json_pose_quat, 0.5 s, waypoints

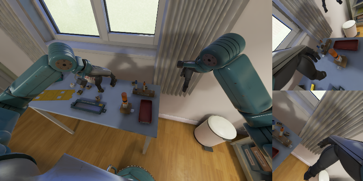R 565 -108 247, 0 0 -100, 100 0 0, 96, tips 15 -12 123, 21 106 124, 4 106 125. L 448 263 216, 0 0 -100, -90 43 0, 46, tips 15 -16 124, 24 -77 126, 6 -77 125. Base. Camera 167 23 548, 66 20 -73, 29 -96 0
{"right": {"position": [0.565, -0.108, 0.247], "rotation": [0.000, -0.707, -0.707, 0.000], "gripper": 0.096, "thumb": [0.015, -0.012, 0.123], "index": [0.021, 0.106, 0.124], "middle": [0.004, 0.106, 0.125]}, "left": {"position": [0.448, 0.263, 0.216], "rotation": [0.001, -0.534, 0.846, 0.002], "gripper": 0.046, "thumb": [0.015, -0.016, 0.124], "index": [0.024, -0.077, 0.126], "middle": [0.006, -0.077, 0.125]}, "base": [0.000, 0.000, 0.000]}

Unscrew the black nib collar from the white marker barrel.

{"right": {"position": [0.565, -0.107, 0.247]}, "left": {"position": [0.466, 0.187, 0.182], "rotation": [-0.001, -0.363, 0.932, -0.001], "gripper": 0.043, "thumb": [0.015, -0.018, 0.124], "index": [0.024, -0.076, 0.125], "middle": [0.006, -0.076, 0.125]}}
